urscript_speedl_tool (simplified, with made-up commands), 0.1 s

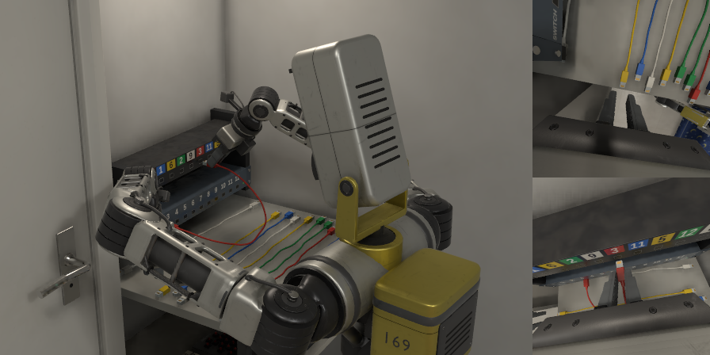R -118 621 1691, -55 76 34, 53 0 85, 13. L -233 762 1406, 6 99 11, 84 1 -54, 18. Base. Camera 832, 0 37 93, 100 0 0

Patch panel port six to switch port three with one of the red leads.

right: speedl(in_tool([0.021, -0.002, 0.011, -0.03, 0.03, -0.02]), a=5)
right: rq_move(255)
left: speedl(in_tool([0.000, 0.000, 0.000, 0.00, 0.00, 0.00]), a=5)
left: rq_move(212)
set_base([0.000, 0.000, 0.00])
